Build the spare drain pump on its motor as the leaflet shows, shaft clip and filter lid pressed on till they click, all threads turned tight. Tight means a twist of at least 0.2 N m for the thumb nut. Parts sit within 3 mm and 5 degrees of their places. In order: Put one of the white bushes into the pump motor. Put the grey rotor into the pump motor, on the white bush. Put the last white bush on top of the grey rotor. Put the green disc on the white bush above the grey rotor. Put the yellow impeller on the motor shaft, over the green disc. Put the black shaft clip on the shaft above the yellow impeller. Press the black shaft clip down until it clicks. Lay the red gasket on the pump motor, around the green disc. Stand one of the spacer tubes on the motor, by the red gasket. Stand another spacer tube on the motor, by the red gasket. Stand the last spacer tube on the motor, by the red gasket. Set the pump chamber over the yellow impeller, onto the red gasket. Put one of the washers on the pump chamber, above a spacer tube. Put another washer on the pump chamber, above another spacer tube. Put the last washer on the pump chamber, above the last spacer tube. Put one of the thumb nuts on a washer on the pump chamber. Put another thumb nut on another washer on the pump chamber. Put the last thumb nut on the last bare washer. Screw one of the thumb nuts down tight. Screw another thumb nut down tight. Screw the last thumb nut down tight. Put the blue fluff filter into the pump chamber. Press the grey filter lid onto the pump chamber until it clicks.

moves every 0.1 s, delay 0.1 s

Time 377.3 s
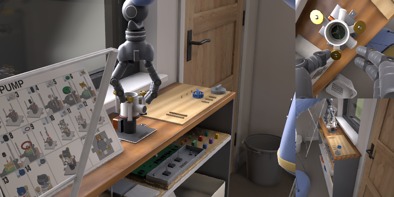C519 R491605573500600500600500508054t500459677i515536678m485536678e561486652

R518498464e494498485
R528499482
R524499506
R505499515
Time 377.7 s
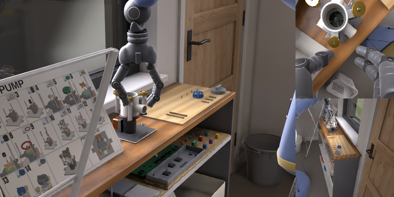C519 R495605565500600501600500507051t500463676i515536678m485536678e559486647

R487499511
R486500516
R489500525t500493502
R483499522t500492502
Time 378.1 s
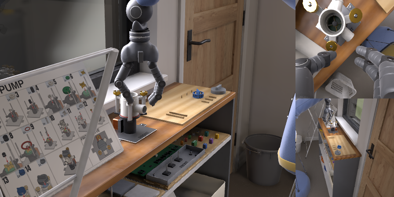C519 R494605568500600499600500509044t500469675i515536678m485536678e560486650

R479500509t500499500
R497499480t500502500e490501482
R519498464t500502500e494497485
R528497480t500503500
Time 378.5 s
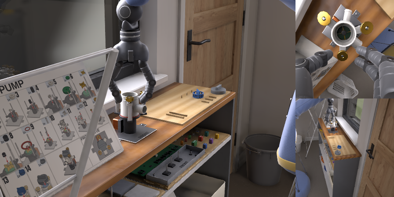C519 R489605571501600499600499507053t500460677i515536678m485536678e559487648

R523499505
R505500515
R488500512
R486500516
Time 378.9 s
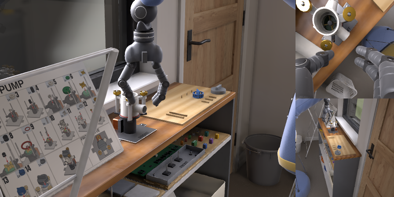C519 R497605568499600500600501507049t500464677i515536678m485536678e561486651

R490499525t500494500
R484499522t500493500
R480500505
R497499478t500504500e490501481
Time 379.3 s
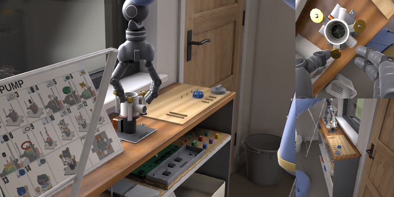C519 R491605573500600500600500508055t500459677i515536678m485536678e561487652

R519498464e494498485
R528498481e503498503
R523499506e509499517
R504500515
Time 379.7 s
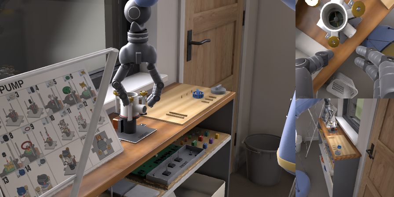C519 R495605565500600501600500507051t500463677i515536678m485536678e559486647

R488499511
R486500516
R490500525
R484500521t500495501
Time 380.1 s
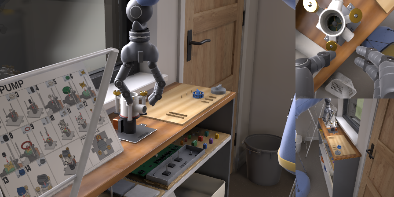C519 R494605568500600499600500509047t500466676i515536678m485536678e560486650

R479499506t500505499
R484498495t500504499
hold
hold
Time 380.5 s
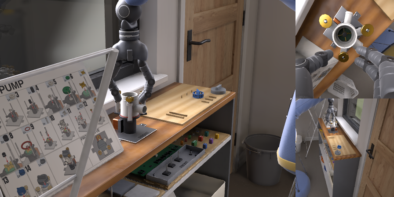C519 R487605573501600500600500507052t500461677i515536678m485536678e559487649

hold
R513499481
R525499468e497498491
R529499483e504497502
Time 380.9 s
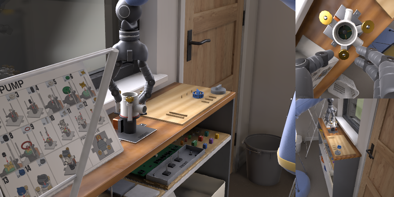C519 R489605570500600500600500506051t500463676i515536678m485536678e558487648

R524499506e510498516
R505499514
R488499510
R486500516
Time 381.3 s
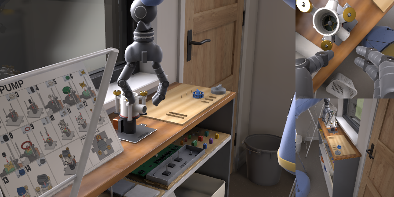C519 R497605568499600500600501507049t500465676i515536678m485536678e561486650

R489500525t500494502
R484500522t500493502
R481500505
R497498477t500503499
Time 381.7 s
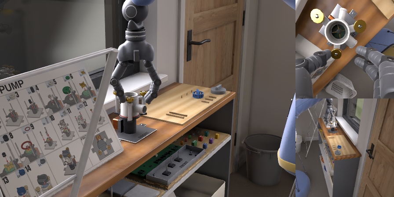C519 R491605573500600500600500508054t500459677i515536678m485536678e561487652

R518498464t500502499
R528498481e503497502
R524499506t500501500e510497516
R505499515e506501513
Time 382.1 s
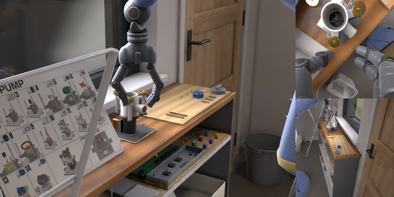C519 R495605565500600501600500507051t500462676i515536678m485536678e559486648

R488500511e499504502
R486500516e501503504
R490500525t500494501e505502512
R483500522t500493501e500502503
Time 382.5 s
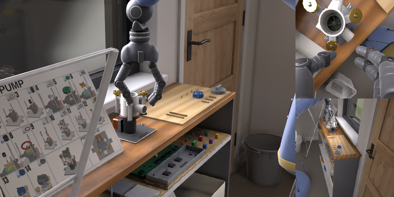C519 R494605568500600499600500509045t500468676i515536678m485536678e560486650

R480500506
R497498478t500503500
R519497463t500502500
R528498480t500502500
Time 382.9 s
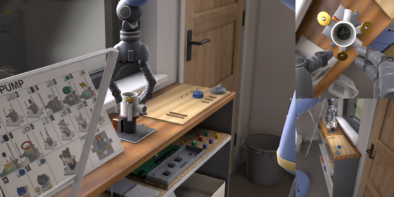C519 R489605571501600499600499507052t500461677i515536678m485536678e559487648

R524499506
R505500516
R488500512
R486500516
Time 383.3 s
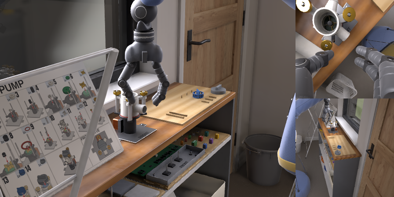C519 R497605568499600500600501507049t500464677i515536678m485536678e560487651

R489500525t500494501
R483500522t500492501e501500502
R479500508
R497498479t500503499
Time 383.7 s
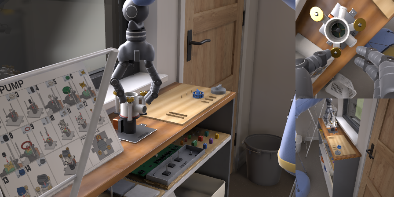C519 R491605573500600500600500509054t500459677i515536678m485536678e560487652

R518498464t500502500
R528498481t500502500
R524499506
R505499515t500501500
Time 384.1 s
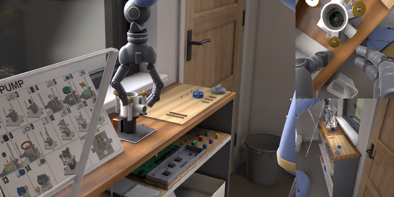C519 R495605565500600501600500507051t500462677i515536678m485536678e559487648

R488500511
R486500516e501500503
R489500525t500494501
R483499522t500493501
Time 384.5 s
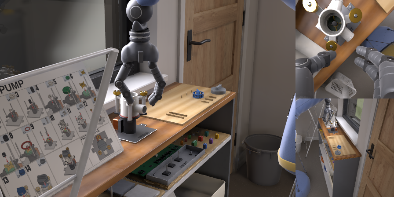C519 R494605568500600499600500509045t500469676i515536678m485536678e560487651

R477500510t500502500
R484499497t500503500
Rt500502500
hold
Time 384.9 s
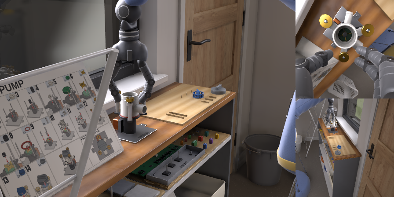C519 R487605573501600500600499507052t500461677i515536678m485536678e559488649

hold
R513499481
R525500468
R528499483
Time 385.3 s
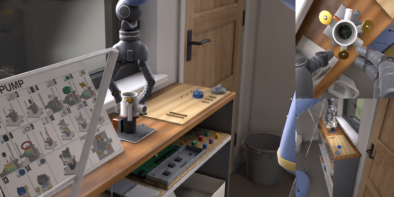C519 R489605570500600500600500506051t500462677i515536678m485536678e558487648

R523499506e510497515
R506499514
R489499510
R486500516t500499500
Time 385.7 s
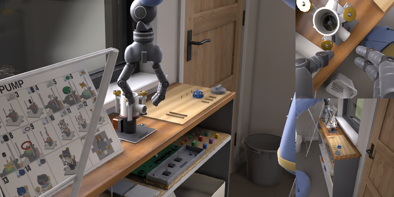C519 R497605568499600500600501507049t500464677i515536678m485536678e560486651

R489500525
R484500521t500497500
R482499502t500506499
R498498476
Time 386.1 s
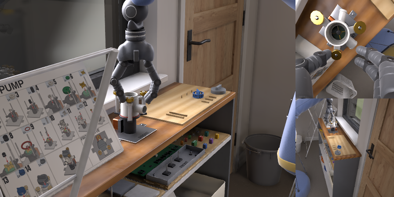C519 R490605573500600500600500508054t500460677i515536678m485536678e560487652

R518498463
R527499481t500501500e503497502
R523499507e511497516
R505499516
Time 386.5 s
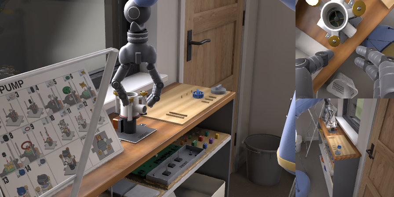C519 R495605565500600501600500507051t500462677i515536678m485536678e559487648

R488499511
R486500516
R489500525t500494501
R483499522t500492501
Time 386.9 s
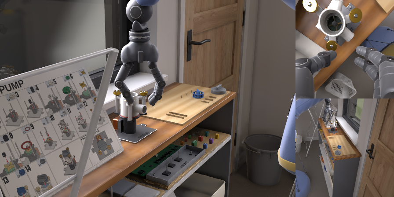C519 R494605568500600499600500509044t500469675i515536678m485536678e560487651

R478500510t500499500
R490499487t500502500
R506498476t500502500
R516498485
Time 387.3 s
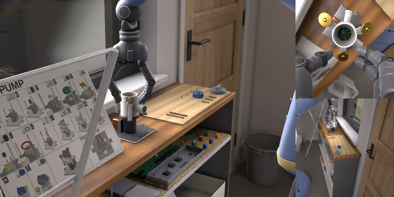C519 R488605572501600499600499507053t500461677i515536678m485536678e558488649

R517499501t500502500
R511499517e510498516
R502499523
R489500513t500508499
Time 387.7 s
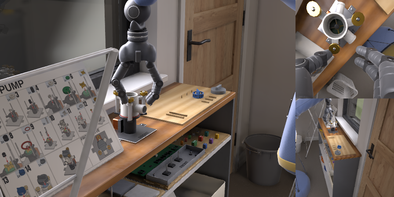C519 R493605570499600500600501507057t500456678i515536678m485536678e560487651

R480500497t500511498
R488499482t500507499
R504499477t500501500
R515499487t500499500
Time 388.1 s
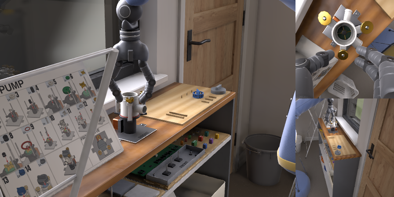C519 R488605571500600500600500507049t500465676i515536678m485536678e558488648

R517499503t500498500
R511499517
R502499523
R489500514t500507499
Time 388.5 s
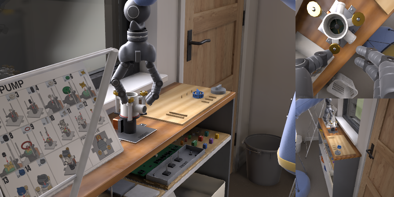C519 R493605570499600500600501507057t500457677i515536678m485536678e560487651

R481499496t500510499
R489499481e489501481
R504499477t500501500e494499487
R515499488t500499500e501499500
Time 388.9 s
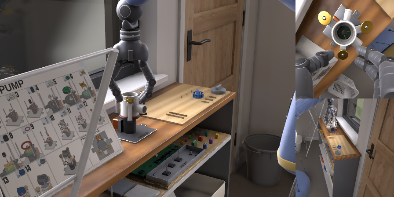C519 R488605571500600500600500507049t500464676i515536678m485536678e558488648

R517499501
R511499505
hold
hold
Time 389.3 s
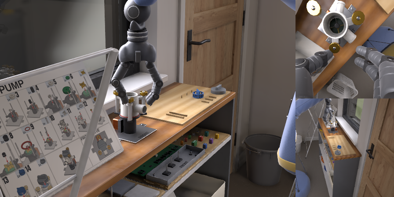C519 R493605569500600500600500507054t500459677i515536678m485536678e560487650

R501499512t500505500
R499499522t500506499
R489500515
R481500499t500512498
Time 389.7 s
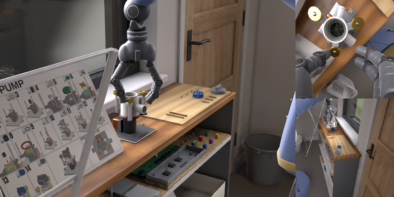C519 R492605572500600500600500508058t500455678i515536678m485536678e561487652

R489499483t500509499
R504499477t500501500
R515499487t500497501
R517499502
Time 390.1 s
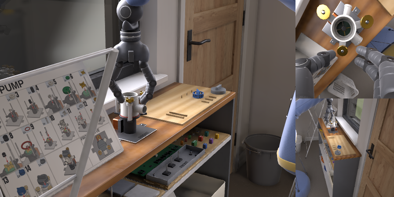C519 R489605568500600500600500506046t500467676i515536678m485536678e558488648

R511499516
R502500523e509499515
R488500515t500506499
R480499500t500510498
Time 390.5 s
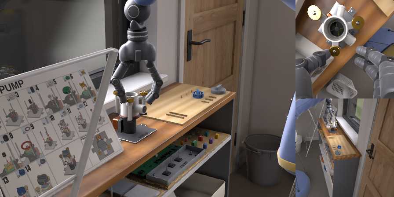C519 R492605572499600500600501508059t500455678i515536678m485536678e561487652

R490499483
R505499477t500501500
R515499487
R517499502
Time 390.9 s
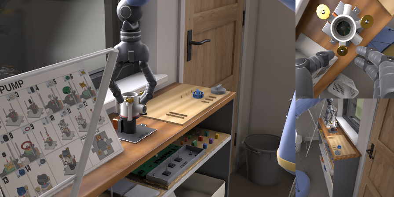C519 R489605568500600500600500507049t500464676i515536678m485536678e558488648

R511499516t500499500
R502500523
R488500515t500507499
R479499500t500511499
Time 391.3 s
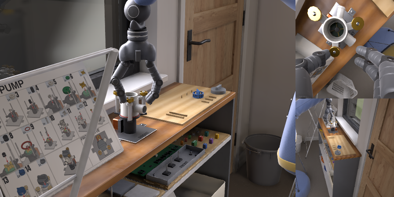C519 R493605572499600500600501508059t500454677i515536678m485536678e561487653

R483499492
Rt500501500
Rt500499500
hold
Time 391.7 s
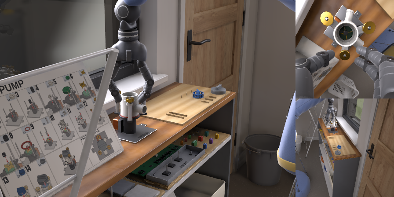C519 R487605572500600500600500506049t500464677i515536678m485536678e558488649

hold
hold
R501499497500495500500t500505500i500495500m500492500
R501499495500491500500m500491500e500496495
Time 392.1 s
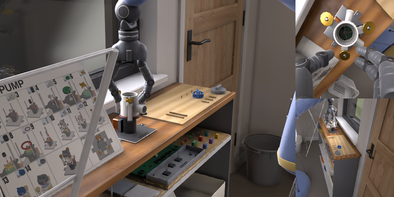C519 R487605572500600500600500506050t500463677i515536678m485536678e558488649

R501499495500489500500t500505500i500495500m500496500
R502499495500488500500t500505500i500495500m500496500
R502499495500488500500t500503500i500498500m500499500
R501499495500489500500t500511497i500491498m500491498
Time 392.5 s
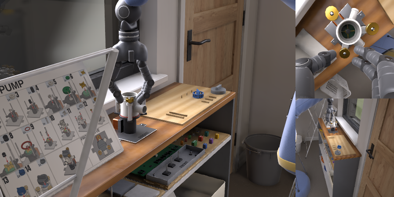C519 R487605571500600500598500522037t500469677i515530678m485529678e559486647

Rt500503499i500497499m500498500
R501499498500498500500t500510497i500492498m500493498
Rt500496502i500502501m500503501
Rt500495502
